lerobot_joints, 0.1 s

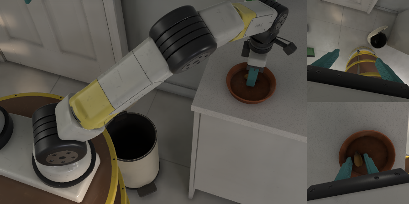R joints 57 37 26 85 -26 58 -117, 524 -547 932, 0 0 -100, -100 -7 0, 36. L joints -11 2 -13 113 -10 65 2, 468 211 1106, 0 0 -100, 0 -100 0, 110. Camera -260 -567 1936, 50 23 -84, 35 -94 -5
{"right_j1.pos": 56.8, "right_j2.pos": 36.9, "right_j3.pos": 25.5, "right_j4.pos": 85.1, "right_j5.pos": -26.3, "right_j6.pos": 57.7, "right_j7.pos": -117.1, "right_grip.pos": 33, "left_j1.pos": -11.2, "left_j2.pos": 2.2, "left_j3.pos": -13.4, "left_j4.pos": 112.8, "left_j5.pos": -9.6, "left_j6.pos": 64.9, "left_j7.pos": 1.9, "left_grip.pos": 100}

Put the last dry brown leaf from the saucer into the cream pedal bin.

{"right_j1.pos": 56.8, "right_j2.pos": 37.0, "right_j3.pos": 25.5, "right_j4.pos": 85.1, "right_j5.pos": -26.3, "right_j6.pos": 57.7, "right_j7.pos": -117.1, "right_grip.pos": 30, "left_j1.pos": -11.2, "left_j2.pos": 2.2, "left_j3.pos": -13.4, "left_j4.pos": 112.8, "left_j5.pos": -9.6, "left_j6.pos": 64.9, "left_j7.pos": 1.9, "left_grip.pos": 100}
